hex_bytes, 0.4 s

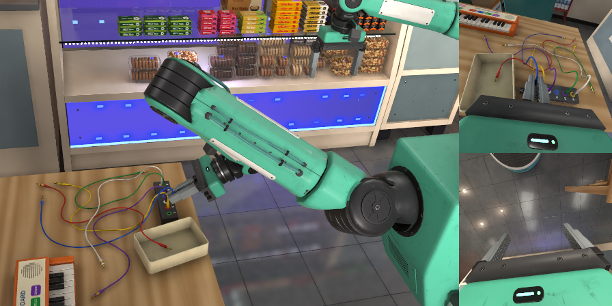R 334 635 1262, 0 100 0, -97 0 -26, 110. L -56 861 979, -83 51 -22, -26 0 97, 6. Camera 940, 6 59 80, 100 -9 0

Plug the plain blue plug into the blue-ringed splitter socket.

8008018008008008000008BA9D0700800800800FFF
